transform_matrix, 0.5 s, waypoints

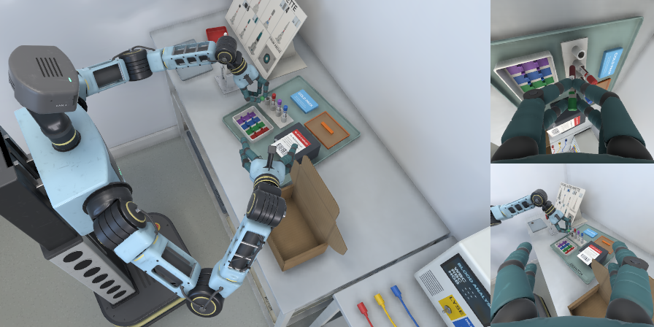R 477 -253 330, 55 74 -39, 78 -62 -6, 112, tips 19 -66 131, 19 66 131, -19 66 131, -19 -66 131. L 666 68 116, 38 -33 -86, 91 -2 41, 0, tips 19 6 131, 19 -7 131, -19 -13 131, -19 14 130. Base. Camera 139 -682 1174, 27 43 -86, 85 -53 0
right matrix: 0.290 0.784 0.548 0.477 0.273 -0.617 0.738 -0.253 0.917 -0.064 -0.393 0.330; gripper: 0.112; thumb: 0.019 -0.066 0.131; index: 0.019 0.066 0.131; middle: -0.019 0.066 0.131; ring: -0.019 -0.066 0.131
left matrix: 0.149 0.914 0.377 0.666 0.942 -0.015 -0.334 0.068 -0.300 0.405 -0.864 0.116; gripper: 0.000; thumb: 0.019 0.006 0.131; index: 0.019 -0.007 0.131; middle: -0.019 -0.013 0.131; ring: -0.019 0.014 0.130
base: 0.000 0.000 0.000

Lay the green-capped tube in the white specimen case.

right matrix: 0.290 0.784 0.548 0.477 0.273 -0.617 0.738 -0.253 0.917 -0.064 -0.393 0.329
left matrix: 0.707 0.592 0.387 0.632 0.673 -0.732 -0.111 0.040 0.217 0.339 -0.915 0.097; thumb: 0.019 0.004 0.130; index: 0.019 -0.003 0.129; middle: -0.019 -0.009 0.129; ring: -0.019 0.011 0.129
